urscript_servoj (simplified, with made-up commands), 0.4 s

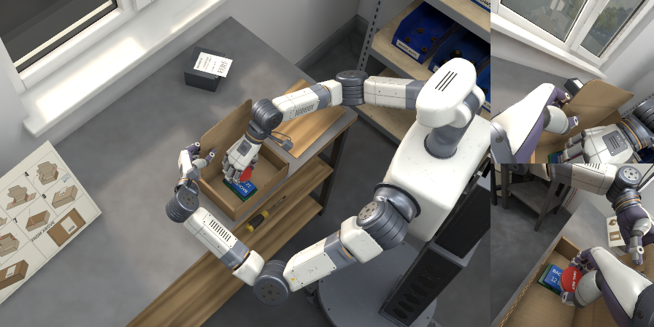R joints 61 0 -65 80 63 -70 -12, 507 178 887, 0 0 -100, 18 98 0, 51, tips 15 14 124, 21 78 125, 4 81 125, -12 76 122, -28 76 110. L joints 33 37 -9 83 103 -70 18, 598 219 994, -21 -92 -34, -98 22 0, 4, tips 15 -39 124, 21 -58 125, 4 -58 124, -12 -63 121, -28 -59 109. Torso joints 659. Base. Camera 8 929 2538, 27 -41 -87, -82 -57 1
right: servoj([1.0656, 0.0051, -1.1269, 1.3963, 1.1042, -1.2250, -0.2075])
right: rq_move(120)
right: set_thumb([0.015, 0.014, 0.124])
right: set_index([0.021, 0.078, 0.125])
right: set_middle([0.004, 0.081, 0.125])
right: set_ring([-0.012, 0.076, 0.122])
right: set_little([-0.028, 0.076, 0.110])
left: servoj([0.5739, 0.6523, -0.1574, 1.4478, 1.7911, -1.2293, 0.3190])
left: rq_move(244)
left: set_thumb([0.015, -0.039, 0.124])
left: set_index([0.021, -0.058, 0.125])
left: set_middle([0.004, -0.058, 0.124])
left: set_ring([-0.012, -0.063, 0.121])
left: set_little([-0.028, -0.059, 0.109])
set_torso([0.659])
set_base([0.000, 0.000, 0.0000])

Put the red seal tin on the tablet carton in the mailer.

right: servoj([1.0198, -0.0175, -1.1527, 1.3276, 1.0755, -1.1599, -0.2536])
right: rq_move(161)
right: set_thumb([0.016, 0.027, 0.122])
right: set_index([0.020, 0.071, 0.124])
right: set_middle([0.004, 0.076, 0.124])
right: set_ring([-0.012, 0.073, 0.122])
left: servoj([0.5738, 0.6516, -0.1583, 1.4477, 1.7897, -1.2287, 0.3190])
left: rq_move(255)
left: set_thumb([0.014, -0.052, 0.119])
left: set_index([0.020, -0.051, 0.123])
left: set_middle([0.005, -0.052, 0.121])
